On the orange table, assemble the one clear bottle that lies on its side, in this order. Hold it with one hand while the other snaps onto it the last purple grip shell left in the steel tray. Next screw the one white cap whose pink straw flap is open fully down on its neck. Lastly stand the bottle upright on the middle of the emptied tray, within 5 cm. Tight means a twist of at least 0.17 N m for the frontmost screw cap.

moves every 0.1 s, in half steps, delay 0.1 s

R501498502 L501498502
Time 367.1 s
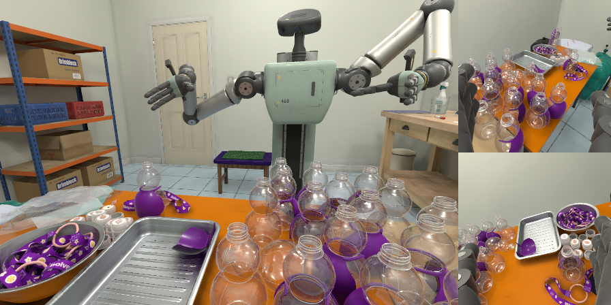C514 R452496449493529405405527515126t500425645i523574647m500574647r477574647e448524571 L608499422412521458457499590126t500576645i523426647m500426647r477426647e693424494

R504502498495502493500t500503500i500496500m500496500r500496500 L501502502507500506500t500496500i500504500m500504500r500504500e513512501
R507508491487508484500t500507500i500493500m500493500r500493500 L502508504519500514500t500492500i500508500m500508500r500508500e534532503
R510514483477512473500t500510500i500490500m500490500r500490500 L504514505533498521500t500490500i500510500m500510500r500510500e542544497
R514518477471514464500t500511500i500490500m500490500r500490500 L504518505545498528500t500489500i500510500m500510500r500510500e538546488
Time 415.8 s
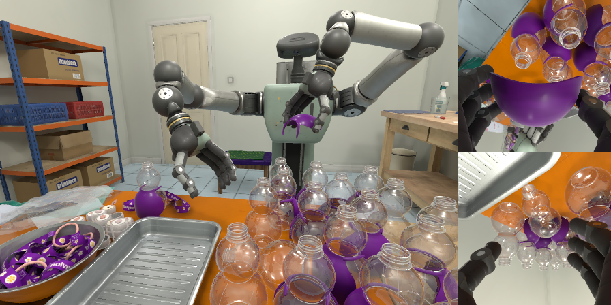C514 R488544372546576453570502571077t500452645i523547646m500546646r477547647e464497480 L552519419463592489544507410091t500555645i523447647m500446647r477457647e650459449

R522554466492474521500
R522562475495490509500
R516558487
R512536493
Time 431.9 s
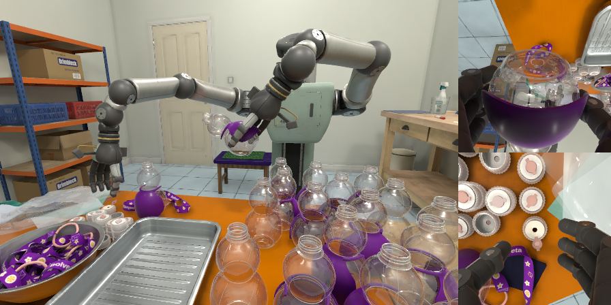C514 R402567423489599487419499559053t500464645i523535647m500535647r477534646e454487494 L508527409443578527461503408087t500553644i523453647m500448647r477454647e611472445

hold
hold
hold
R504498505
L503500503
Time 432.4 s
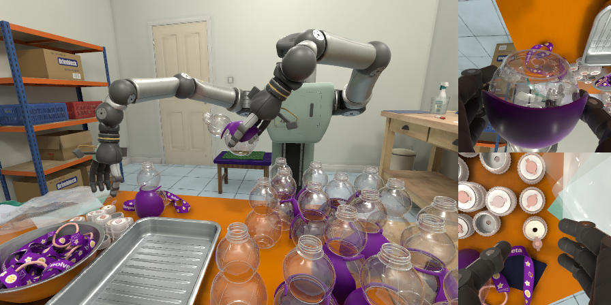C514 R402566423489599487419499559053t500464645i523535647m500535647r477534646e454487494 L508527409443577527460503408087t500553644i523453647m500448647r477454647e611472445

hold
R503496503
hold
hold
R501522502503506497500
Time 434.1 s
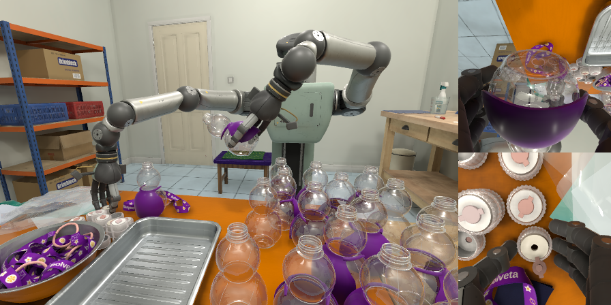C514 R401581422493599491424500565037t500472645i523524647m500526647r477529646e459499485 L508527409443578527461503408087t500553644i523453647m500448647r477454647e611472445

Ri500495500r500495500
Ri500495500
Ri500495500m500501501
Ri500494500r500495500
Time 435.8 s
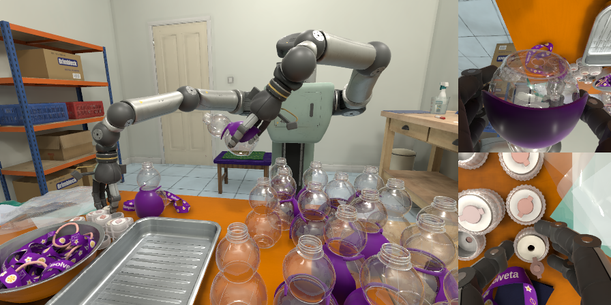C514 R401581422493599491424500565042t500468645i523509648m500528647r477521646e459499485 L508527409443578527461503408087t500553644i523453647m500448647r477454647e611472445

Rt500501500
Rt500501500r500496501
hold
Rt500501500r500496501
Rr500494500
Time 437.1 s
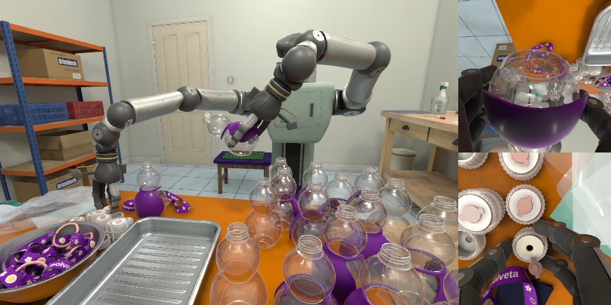C514 R401581422493599491424500564044t500467645i523508648m500528647r477510647e459499485 L508527409443577527461503408087t500553644i523453647m500448647r477454647e611472445

Rt500501500r500494500
Rt500506499i500494498m500497499r500497499
Rt500517496i500489496m500491498r500493497
Rt500527491i500485493m500486496r500489494
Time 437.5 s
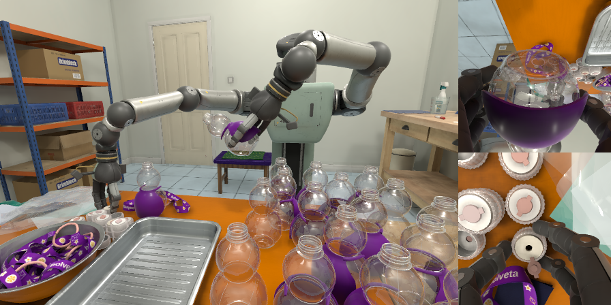C514 R401581422493599491424500565043t500466645i523507648m500527647r477508647e459499485 L508527409443578527461503408087t500553644i523453647m500448647r477454647e611472445

R505498502t500528490i500484492m500487497r500487494
R508478509494500502500t500527490i500482491m500490497r500485493
R513450514491500508500m500489497r500485494
R518420521486500513500
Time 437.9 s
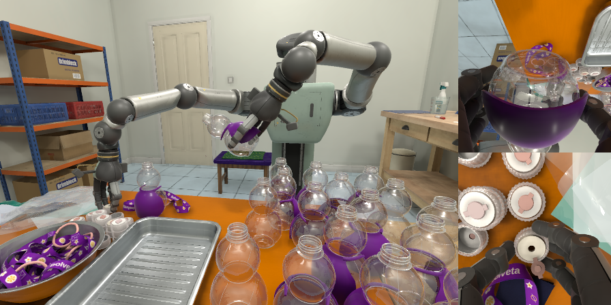C514 R402579423492599489424500564034t500471644i523506648m500522646r477508646e456497488 L507527409443577527461503408087t500553644i523453647m500448647r477454647e611472445

R524406525484500513500t500523492i500483492m500490497r500487494
R524406525484500513500t500518495i500486494m500493498r500490496
R525410522486498513500
R534410518485494506500
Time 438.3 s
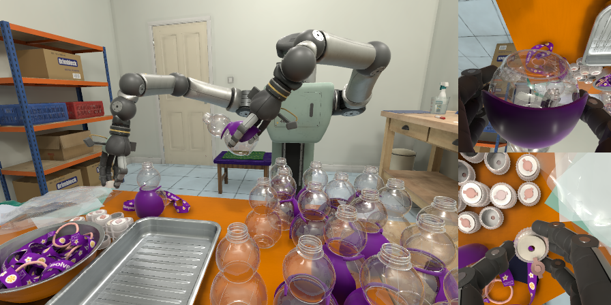C514 R406559427481596477423500564034t500470644i523506648m500522646r477508646e445484511 L508527410443577527461503408087t500553644i523453647m500448647r477454647e611472445

R546410515485488496500t500520494i500485493r500489495 L503498501
R565414509482478479500t500522493i500484493m500491498r500488495
R582424504483470466500t500525492i500483492m500490497r500487494
R591430498482464460500t500526491i500482492m500489497r500486494
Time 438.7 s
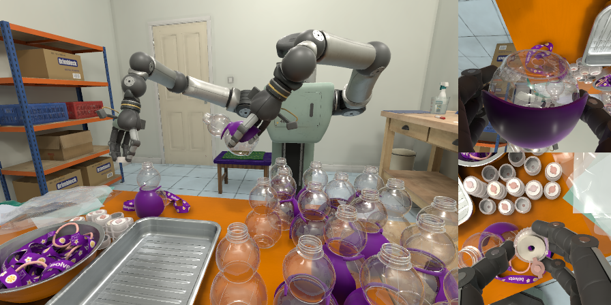C514 R418540429493593463417514554034t500470644i523506648m500522646r477508646e441481525 L508527409443577527460503408087t500553644i523453647m500448647r477454647e611472445

R593432494481462456500e500494511
R594432496480462454500e501490508
R596430495477462453500e500496504
R598430495475462452500
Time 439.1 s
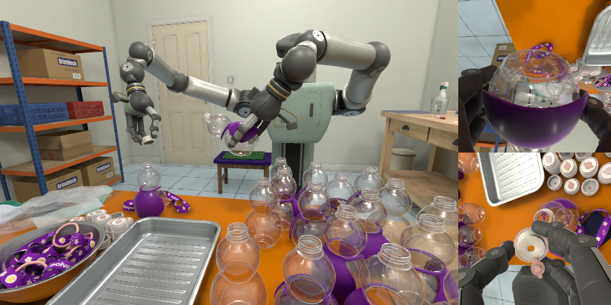C514 R436527428527585455415543530034t500470644i523506648m500522646r477507647e440481530 L508527409443577527461503408087t500553644i523453647m500448647r477454647e611472445

R593434494474464455500
R595436492472466455500
R595442492473468457500
R583462490479474468500
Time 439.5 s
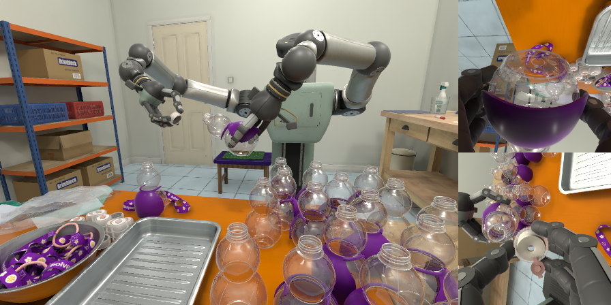C514 R459510426568556453434575493034t500470644i523506648m500522646r477507647e439484532 L508527409443578527461503408087t500553644i523453647m500448647r477454647e611472445

R571484489486482478500
R552500488493492488500
R531506491
R515504495t500524492i500484492m500490497r500488494
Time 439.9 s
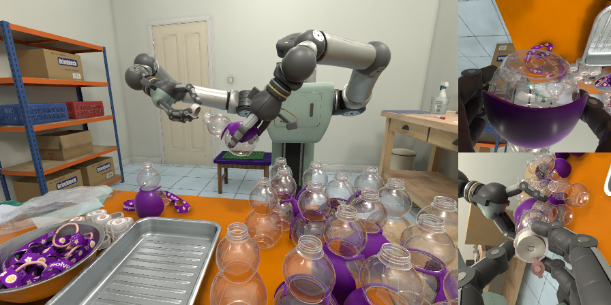C514 R473507424580542457446581480034t500470644i523506648m500522646r477507647e437491532 L508527409443578527461503408087t500553644i523453647m500448647r477454647e611472445

R507500501t500518495i500487494m500493498r500490496
R503500503
hold
hold
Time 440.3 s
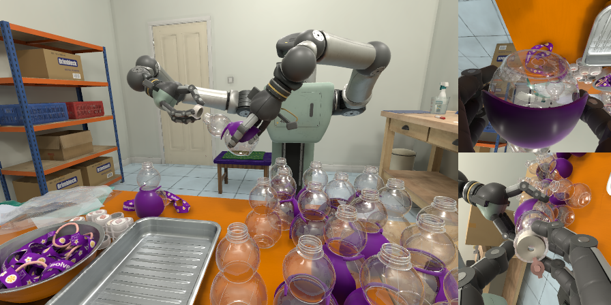C514 R474508423580542457446582480034t500470645i523506648m500522646r477507647e437492532 L508527409443578527461503408087t500553644i523453647m500448647r477454647e611472445

hold
R502498499
R502500499
hold
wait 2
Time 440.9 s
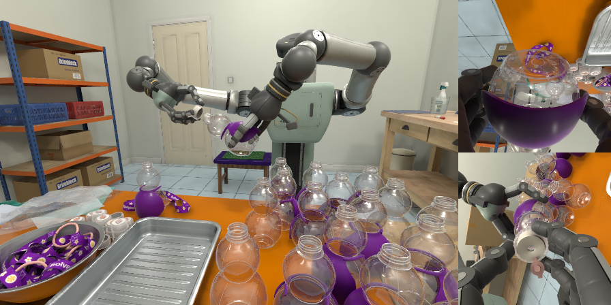C514 R474508423580542457446582480034t500470645i523506648m500522646r477507647e437492532 L508527409443578527461503408087t500553644i523453647m500448647r477454647e611472445

R505500502493496505500t500520494i500486493m500492497r500489495
R508502503486490508500t500521494i500485493
R510502502484488509500
R511502500484490509500
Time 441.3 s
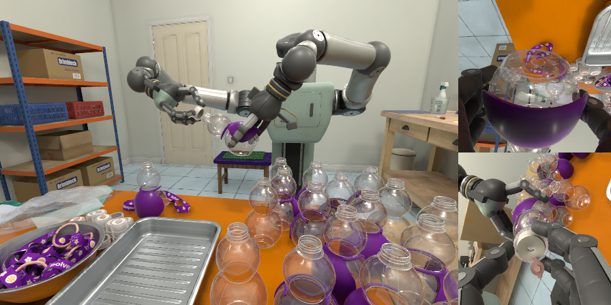C514 R474509423580542458444578472034t500470645i523506648m500522646r477507647e437492532 L508527409443578527461503408087t500553644i523453647m500448647r477454647e611472445

R511502500485490511500
R512504502487492510500
R515504500492494506500
R516508497494496502500
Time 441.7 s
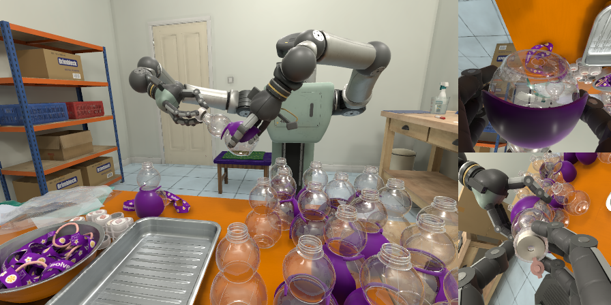C514 R477510423580543459441571460034t500470645i523506648m500522646r477507647e437491531 L508527409443578527461503408087t500553644i523453647m500448647r477454647e611472445

R520508496
R518508497504502498500
R511502500520512491500 L503498503496498502500
R509500500540524482500t500523493r500489495 L502496504494496502500
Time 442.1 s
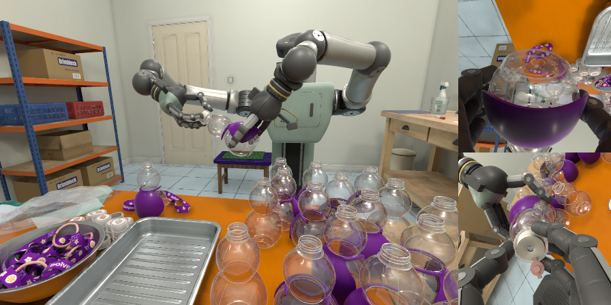C514 R479512422580543459441570460034t500470645i523506648m500521645r477507646e437492531 L508527409443578527461503408087t500553644i523453646m500448647r477454647e611472445

R508500503561536476500t500525491i500484491m500490497r500487494 L501496506491494504500
R509498505578544468500t500528490i500482491m500489497r500486494 L501496506487494506500
R509498505587548464500t500529489i500482490m500488496r500485493 L500496504487494506500
R508498503585550465500i500482491e506490480 L500496504487494506500
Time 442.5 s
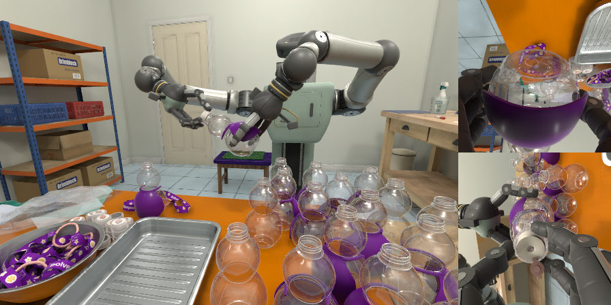C514 R480512422578547459452587509033t500470645i523505647m500521645r477507646e437492530 L508527409440578520464496407087t500553644i523453647m500448647r477454647e616472443

R508498503585550465500t500529489 L500496504487494506500
R508496503586550463500 L501496506487494506500
R510496502584550463500 L502496506488494507500
R509496500587550464500 L502496504488492507500
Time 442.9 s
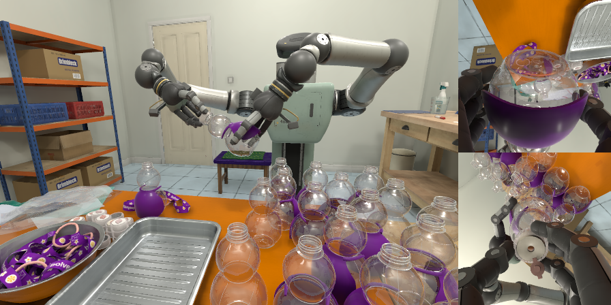C514 R480512423577553463495562579033t500470644i523505647m500521645r477507646e438491526 L508527409437577508470485406087t500553644i523453647m500448647r477454647e622471442

R507496501587548464500 L500496504487492506500e515494500
R507496501587550464500e513480470 L500496504487494506500
R506496499585550465500e511478480 L500496504489494505500
R508496499587550464500e512478482 L500496504487492506500
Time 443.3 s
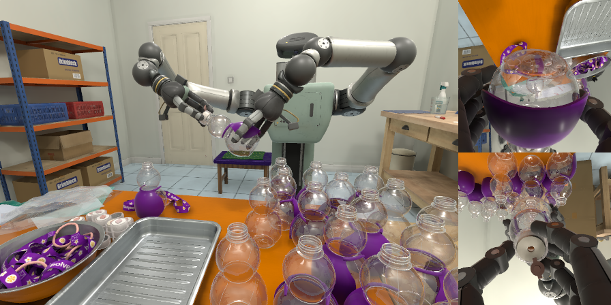C514 R481511423578554470537499593033t500470644i523505647m500521645r477507646e440488520 L508527409433575498475476406087t500553644i523453647m500448647r477454647e627470442

R508498499589550464500e512480482 L502496504488492507500
R506498498587550464500e508492483 L502494504488494507500
R506496498587552464500e505502482 L500494504487494506500
R504498498587550464500e503506486 L500496504487492506500
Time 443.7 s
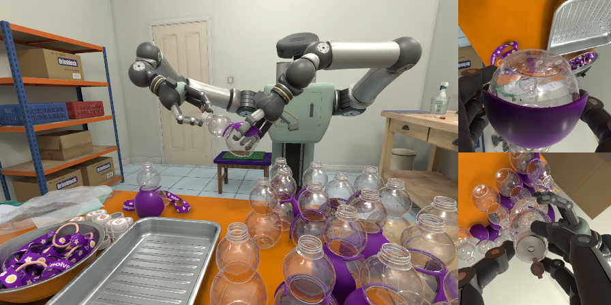C514 R481510422582551474557435551033t500470644i523505647m500521645r477507646e442485517 L508527409431571488481466408087t500553644i523453646m500448647r477454647e630470442

R504500498586550463500 L500496504487492506500
R506500498587550464500e498520490 L500496504487494506500
R504502498589550464500e497518497 L500496504487494506500
R504500498586550463500 L500496504488494507500
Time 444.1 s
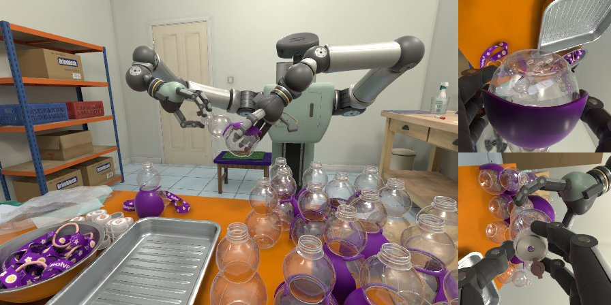C514 R481510421585546474541411480033t500470644i523505647m500521645r477507646e442488516 L508527409430567478487458410087t500553644i523453647m500448647r477454647e632470442

R504502498588552462500 L500496504488492507500
R504502498585548465500e490534502 L500498504487492506500
R504502500585548465500 L500496504487494506500
R505502502587550464500 L500496504487494506500
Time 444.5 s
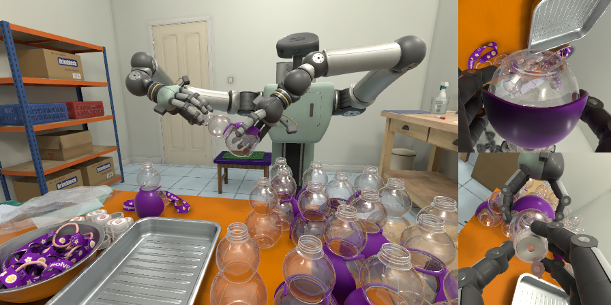C514 R481511421586541470500440420033t500470644i523505647m500521645r477507646e440494517 L508527409428562468495449414087t500553644i523453647m500448647r477454647e634469442

R503504503586550463500 L500496504487494506500
R503502503584548463500 L500496504487494506500
R503502503572542469500 L500496504489494505500
R505500502551530478500 L500496504493496503500
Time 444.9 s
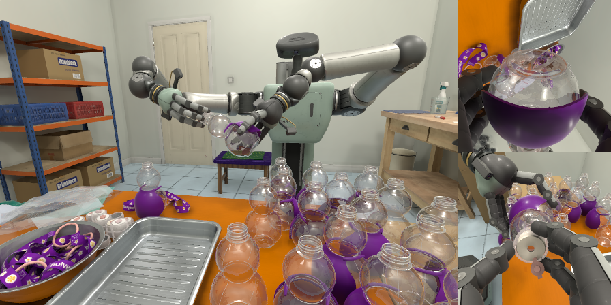C514 R480512421584540464460502409033t500470644i523505647m500521645r477507646e438502519 L508527409428556459500442419087t500553644i523453646m500448647r477454647e634469442

R505500502531516486500
R505498502511506495500
hold
hold
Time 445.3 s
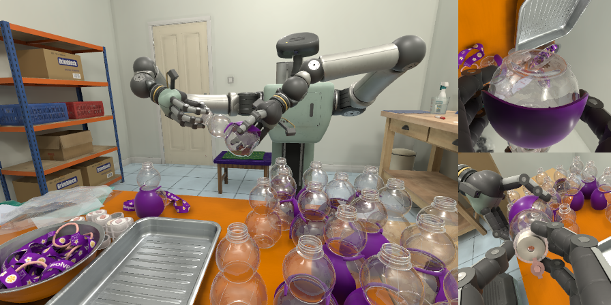C514 R480512421583540462451522416033t500470644i523505647m500521645r477507646e438504520 L508527409428555457502440420087t500553644i523453646m500448647r477454647e634469442

R503496501496496502500t500522493i500487494m500491497r500489495
R501494502494494502500t500508498i500495498m500497499r500496498e507484491
R501494502490490507500t500499500i500501500m500501500r500501500
R503496503483488512500e504478494
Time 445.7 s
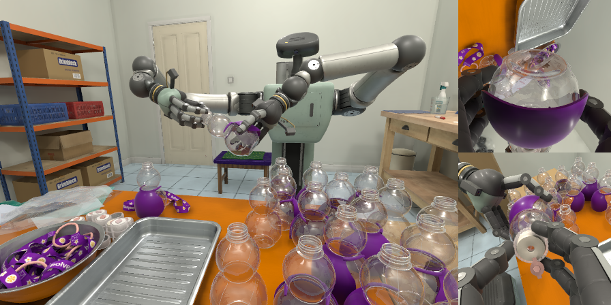C514 R480511421584540463452520414034t500470644i523506647m500521645r477507646e438503520 L508527410428555457502440420087t500553644i523453646m500448647r477454647e633469442

R505496502474484516500m500501500r500501500
R504496505465478520500t500500499i500501500m500501500r500501500e504470500
R504496505460474524500t500498500i500503500m500503500r500503500
R506496504453472527500t500494500i500509499m500507500r500510500
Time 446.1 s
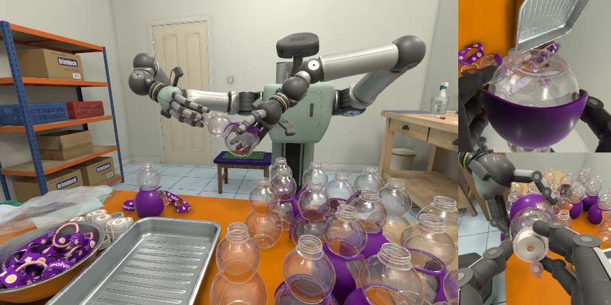C514 R480511421584543466465493406038t500467645i523508647m500523646r477508646e439498520 L508527410428555457502440420087t500553644i523453647m500448647r477454647e633469442

R505498502439464531500t500489500i500516498m500511500r500518499
R503498503424456535500t500488500i500520498m500513501r500522499
R503498503416454537500i500524499m500510501r500525499
R503498503413452536500i500517501r500515501
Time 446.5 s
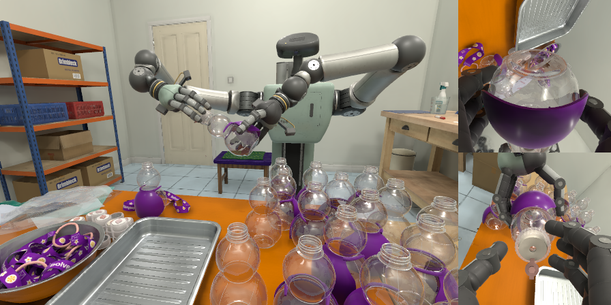C514 R481511422582546467499442418059t500458645i523523645m500535646r477526646e439493520 L508527410428555457502440420087t500553644i523453647m500448647r477454647e633469442

R503496503415452535500t500499500i500510501m500501500r500507501
R503496501414452537500t500501500m500499500
R503498501416452537500t500502500
R503498503417452534500t500503500
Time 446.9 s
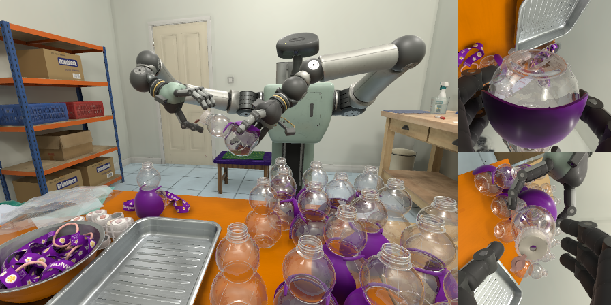C514 R480511422582547467540412476064t500455645i523537646m500537646r477537647e439491522 L508527410428555457502440420087t500553644i523453647m500448647r477454647e633469442

R503498503413450536500t500503500e501484508
R503498503413452536500t500502500i500498500m500498500r500498500
R503498503413452536500t500504500i500496500m500496500r500496500
R503500501417454534500t500505500
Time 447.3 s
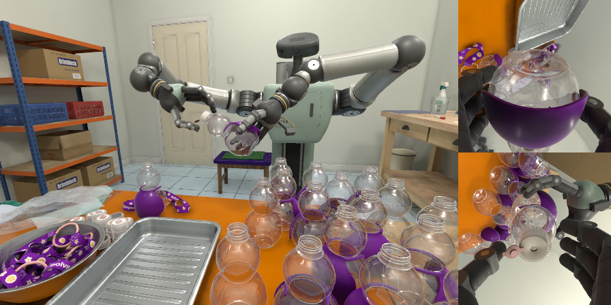C514 R481511422582546467557434549061t500458645i523536646m500536647r477536647e439489525 L508527410428555457502440420087t500553644i523453647m500448647r477454647e633469442

R503498501432462529500t500505500
R503498503449470522500t500505500i500499500
R503496503471482513500t500502500i500499500m500499500r500499500
Rt500508499i500496499m500495499r500495499
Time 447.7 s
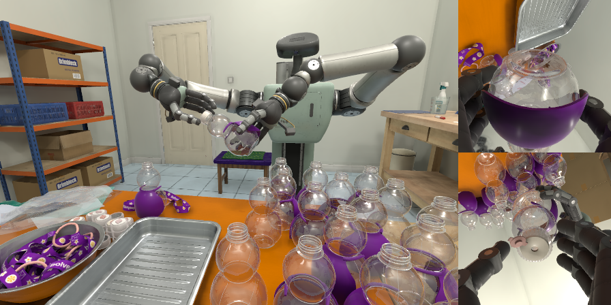C514 R481511422582546467549473583054t500462645i523533646m500533647r477533647e439487526 L508527410428555457502440420087t500553644i523453647m500448647r477454647e633469442

Rt500502500i500500501m500499500r500499500
Rt500505500i500498500m500498500r500498500
R503498501496500502500t500499501i500502501m500502501r500502501
R503498501480490509500i500501500m500502500r500502500
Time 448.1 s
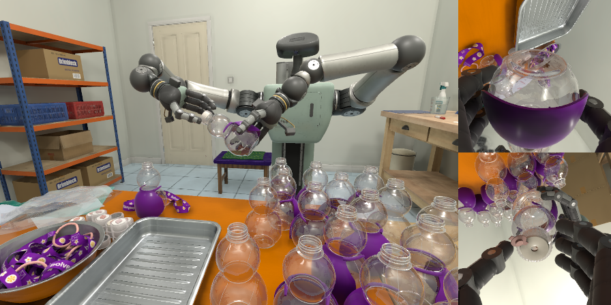C514 R481511422582546467547478585047t500467644i523532647m500531646r477531646e439487526 L508527410428555457502440420087t500553644i523453647m500448647r477454647e633469442

R503498501461478515500e502490504
R503500501457476516500t500499500
R503500501465480515500t500502500i500498500m500498500r500498500
R503498501476488510500t500506500i500494500m500494500r500494500
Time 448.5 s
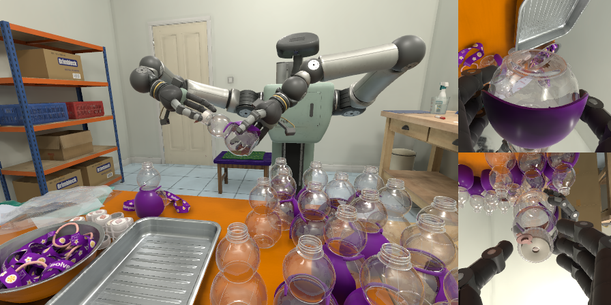C514 R481511422582546467535506594050t500465645i523533647m500533646r477533646e439485527 L508527410428555457502440420087t500553644i523453647m500448647r477454647e633469442

R503498501489496505500t500505500i500495500m500495500r500495500
Rt500505500i500495500m500495500r500495500
Rt500506500i500495500m500495500r500495500
Rt500506500i500495500m500495500r500495500
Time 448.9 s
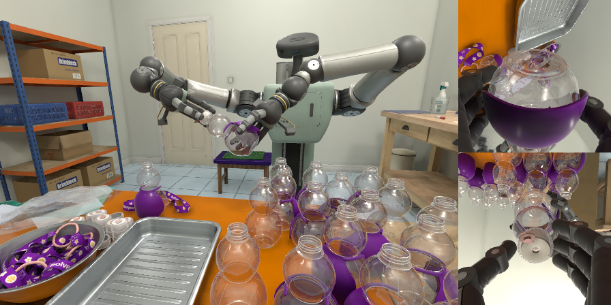C514 R481511422582546466531515594040t500470645i523527647m500528647r477527646e439485528 L508527410428555457502440420087t500553644i523453646m500448647r477454647e633469442

Rt500506500i500495500m500501500r500495500
Rt500500499i500495500m500501500r500495500
Ri500495500r500495500
Ri500495500r500495500
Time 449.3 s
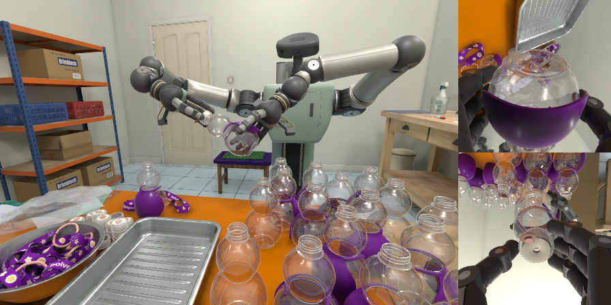C514 R481511422582546466531515594037t500473645i523521647m500529647r477521646e439485528 L508527410428555457502440420087t500553644i523453647m500448647r477454647e633469442

Ri500495500r500495500
Ri500495500r500495500
Ri500494500r500495500
Ri500497500r500495500
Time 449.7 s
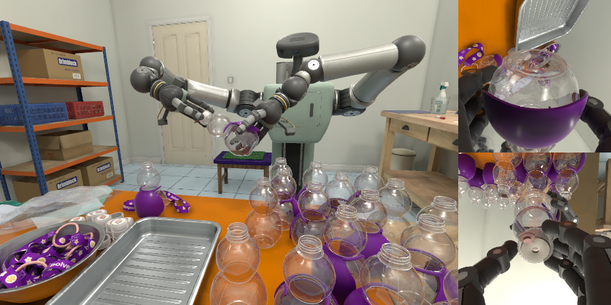C514 R481511422582546466531514594038t500472645i523517647m500528647r477516647e439485528 L508527410428555457502440420087t500553644i523453646m500448647r477454647e633469442

Rt500499501i500500499r500495500
Rr500494500
Rr500494499
Rr500493499
